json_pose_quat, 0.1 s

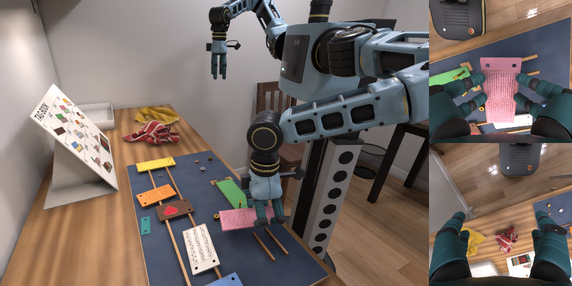R 353 -209 294, 0 0 -100, 0 100 0, 112, tips 19 -66 131, 19 66 131, -19 66 131, -19 -66 131. L 303 410 60, -7 -3 -100, -4 100 -3, 42, tips 19 29 114, 19 -29 114, -19 -29 114, -19 29 115. Base. Camera 454 801 440, -8 -90 -43, -100 8 2
{"right": {"position": [0.353, -0.209, 0.294], "rotation": [0.001, 0.000, -1.000, 0.000], "gripper": 0.112, "thumb": [0.019, -0.066, 0.131], "index": [0.019, 0.066, 0.131], "middle": [-0.019, 0.066, 0.131], "ring": [-0.019, -0.066, 0.131]}, "left": {"position": [0.303, 0.410, 0.060], "rotation": [0.037, 0.022, -0.999, 0.015], "gripper": 0.042, "thumb": [0.019, 0.029, 0.114], "index": [0.019, -0.029, 0.114], "middle": [-0.019, -0.029, 0.114], "ring": [-0.019, 0.029, 0.115]}, "base": [0.000, 0.000, 0.000]}

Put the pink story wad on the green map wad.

{"right": {"rotation": [0.001, 0.000, -1.000, -0.001]}, "left": {"position": [0.318, 0.357, 0.060], "rotation": [0.020, -0.243, -0.970, 0.015], "gripper": 0.027, "thumb": [0.019, 0.015, 0.107], "index": [0.019, -0.009, 0.104], "middle": [-0.019, -0.009, 0.104], "ring": [-0.019, 0.010, 0.107]}}
